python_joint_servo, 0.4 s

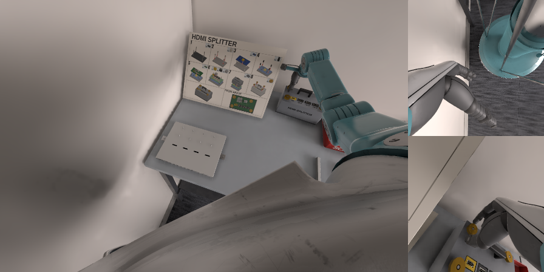R joints 30 44 6 54 17 -59 31, 476 -669 950, 1 1 -100, 59 -81 0, 19, tips 14 23 124, 16 71 126, 6 43 73. L joints -34 12 -9 80 10 -49 7, -22 257 644, -71 0 -70, -70 3 71, 96, tips 15 12 123, 21 -106 124, 4 -106 125. Torso joints 436. Base. Head -26 57. Camera 94 -30 1479, 49 -23 -84, -43 -90 0
right.servo_j([0.516, 0.764, 0.098, 0.949, 0.299, -1.036, 0.542])
right.gripper.move(0.019)
right.move_thumb(0.014, 0.023, 0.124)
right.move_index(0.016, 0.071, 0.126)
right.move_middle(0.006, 0.043, 0.073)
left.servo_j([-0.596, 0.214, -0.160, 1.388, 0.168, -0.863, 0.114])
left.gripper.move(0.096)
left.move_thumb(0.015, 0.012, 0.123)
left.move_index(0.021, -0.106, 0.124)
left.move_middle(0.004, -0.106, 0.125)
torso.move(0.436)
base.move(0.000, 0.000, 0.000)
head.move(-0.445, 1.001)

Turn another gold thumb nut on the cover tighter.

right.servo_j([0.514, 0.777, 0.105, 0.996, 0.302, -1.094, 0.551])
right.move_index(0.015, 0.071, 0.126)
right.move_middle(0.006, 0.043, 0.075)
head.move(-0.443, 1.001)
